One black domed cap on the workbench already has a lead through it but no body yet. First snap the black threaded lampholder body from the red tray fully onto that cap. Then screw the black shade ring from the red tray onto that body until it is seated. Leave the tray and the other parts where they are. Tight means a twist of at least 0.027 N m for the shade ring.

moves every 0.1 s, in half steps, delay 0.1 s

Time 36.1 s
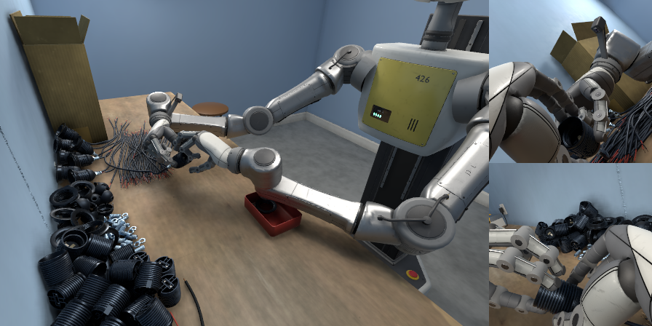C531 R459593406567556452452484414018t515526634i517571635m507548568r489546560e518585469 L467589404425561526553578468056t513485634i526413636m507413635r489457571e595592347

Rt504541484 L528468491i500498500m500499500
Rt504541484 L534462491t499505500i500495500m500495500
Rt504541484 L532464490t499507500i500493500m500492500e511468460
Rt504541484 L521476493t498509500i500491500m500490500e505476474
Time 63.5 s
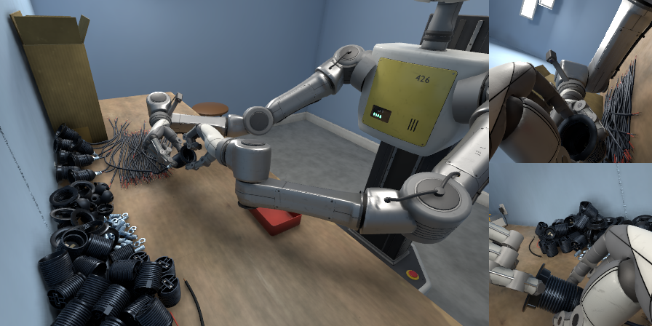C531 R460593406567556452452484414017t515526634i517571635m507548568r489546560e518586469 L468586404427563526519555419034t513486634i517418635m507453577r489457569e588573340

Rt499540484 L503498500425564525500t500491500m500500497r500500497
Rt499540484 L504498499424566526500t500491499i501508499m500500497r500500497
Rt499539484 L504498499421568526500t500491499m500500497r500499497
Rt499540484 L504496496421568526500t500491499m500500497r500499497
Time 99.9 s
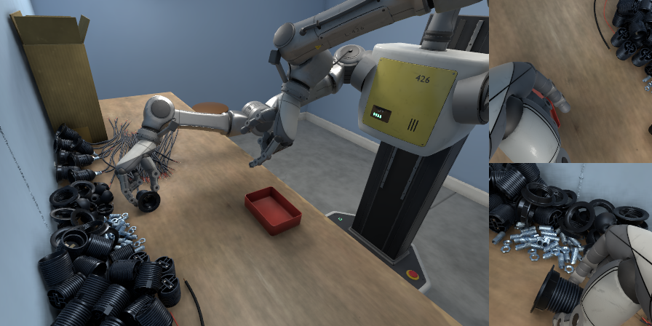C531 R441608382527591468422501437018t515526634i516571635m507549567r489547560e518580460 L507570387428566522473445579051t511495634i516403635m507453580r489457571e593481351

Rt501505499i501495499
Rt500499500i500501500
hold
Ri500501500
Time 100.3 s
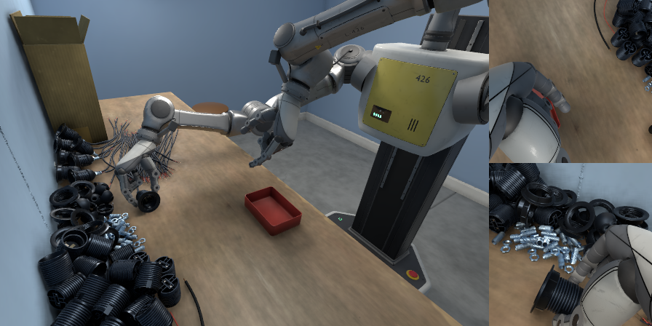C531 R441608382527591468422501437021t514524634i516573635m507549567r489547560e518580460 L507570387428566522473445579051t511495634i516403635m507453580r489457571e592481351

Rt500499500
Rt500497500i500503500
Rt499493500i500508500m500499504r500498503
Rt499493500i500510500m499499506r500499505
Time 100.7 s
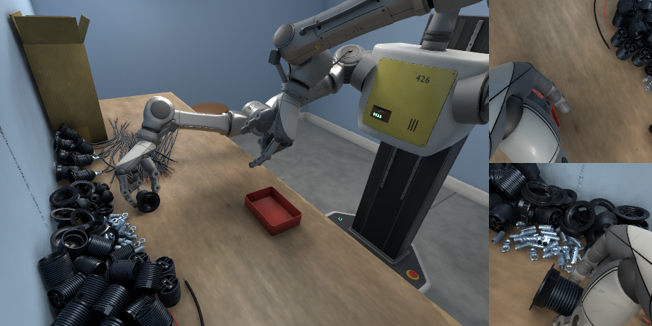C531 R441608382527591468422501437026t514521634i516577635m507549568r489547561e518580460 L507570387429566522473445579051t511495634i516403635m507453580r489457571e592481351

Rt499496500m499500506r500499506
Rt500499500m500500506r500499506
Rt500501500m500499506r500499505
Rm500499505r500498504
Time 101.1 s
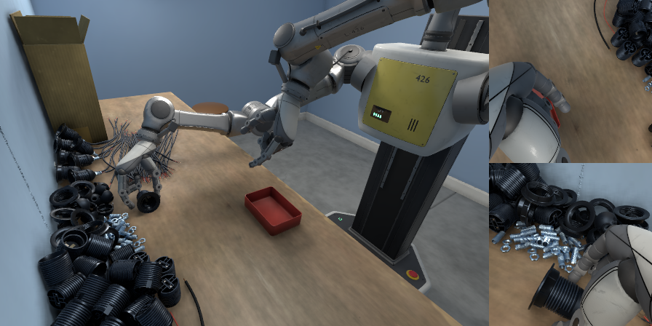C531 R441608382527591468422501437033t513517634i516584635m507548576r489545568e518580460 L507570387428566522473445579051t511495634i516403635m507453580r489457571e593481351

Rm500499503
hold
Rr500500501
hold
R504494501
R503486503
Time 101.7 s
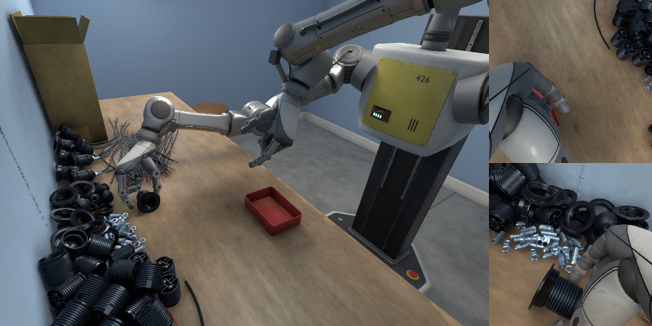C531 R441608382527591468422501437032t513518634i516584635m507547580r489543571e518580460 L507570387428566522473445579051t511495634i516403635m507453580r489457571e593481351

R500472506t500498500i500502500
R499450510
R502432516500498500500
R504422521500488500500t499496500i500504500
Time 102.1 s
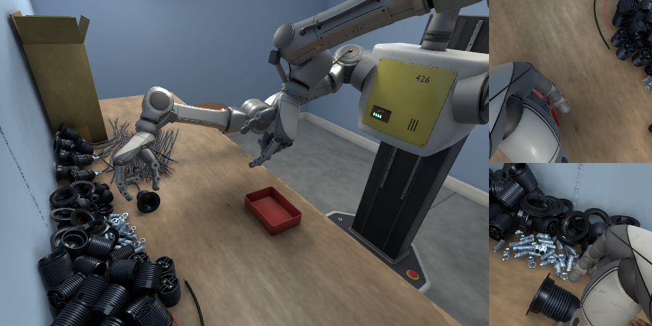C531 R441599384527591468422500437034t513516634i516585635m507547580r489543571e516577461 L507570387429566522473445579051t511495634i516403635m507453580r489457571e593481351

R510418524500478500500t499493500i500508500
R516418527500472500500t498490500i500510500
R517424528500474500500
R513452518500484500500
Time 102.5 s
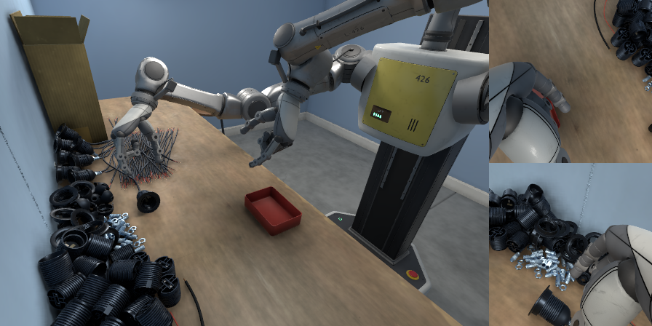C531 R443584389531591472433500426047t512508634i516595635m507547580r489543571e513570463 L507570387428566522473445579051t511495634i516403635m507453580r489457571e593481351

hold
hold
hold
hold
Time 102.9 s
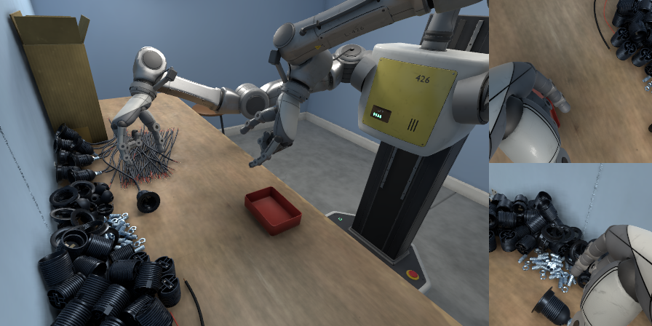C531 R444580391532591474437500423050t511505634i516596635m507547580r489543571e511566464 L507570387429566522473445579051t511495634i516403635m507453580r489457571e593481351

hold
hold
hold
hold
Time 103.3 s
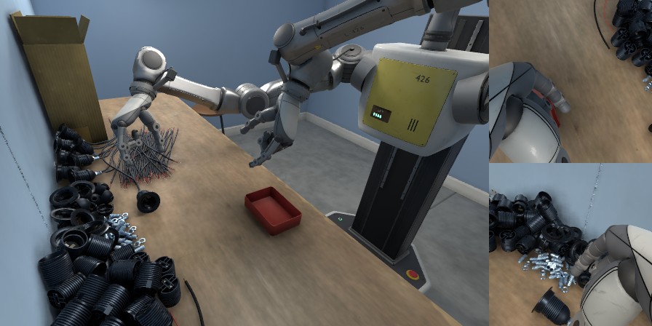C531 R444580391532591474437500423050t511505634i516596635m507547580r489543571e511566464 L507570387429566522473445579051t511495634i516403635m507453580r489457571e593481351

hold
hold
hold
hold
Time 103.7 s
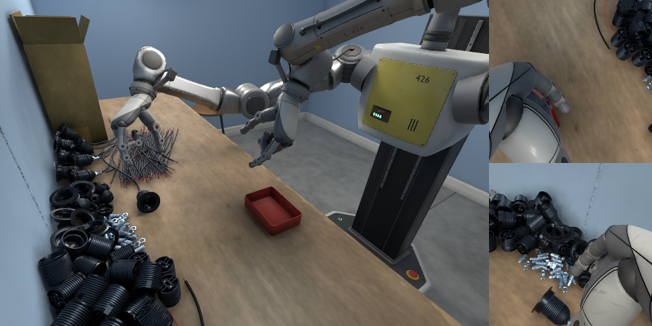C531 R444580391532591474437500423050t511505634i516596635m507547580r489543571e511566464 L507570387429566522473445579051t511495634i516403635m507453580r489457571e593481351

done
